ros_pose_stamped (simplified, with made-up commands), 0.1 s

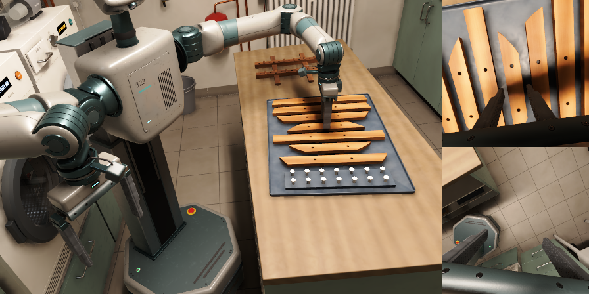R 402 -451 243, 0 0 -100, 0 -100 0, 128. L 540 382 46, 0 0 -100, -49 87 0, 52. Base. Camera 901 -672 791, -51 62 -60, 82 56 -12
right_pose: {position: {x: 0.4023, y: -0.4510, z: 0.2430}, orientation: {x: -1.000, y: 0.000, z: 0.001, w: 0.001}}
right_gripper: {position: 0.1280}
left_pose: {position: {x: 0.5403, y: 0.3822, z: 0.0461}, orientation: {x: -0.251, y: 0.968, z: 0.000, w: 0.003}}
left_gripper: {position: 0.0522}
base: {forward: 0.0000, left: 0.0000, turn_left: 0.000}

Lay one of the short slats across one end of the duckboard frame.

right_pose: {position: {x: 0.4025, y: -0.4509, z: 0.2430}, orientation: {x: -1.000, y: 0.000, z: 0.001, w: 0.001}}
left_pose: {position: {x: 0.5406, y: 0.3826, z: 0.0292}, orientation: {x: -0.250, y: 0.968, z: 0.000, w: -0.003}}
base: {forward: 0.0000, left: 0.0001, turn_left: 0.000}
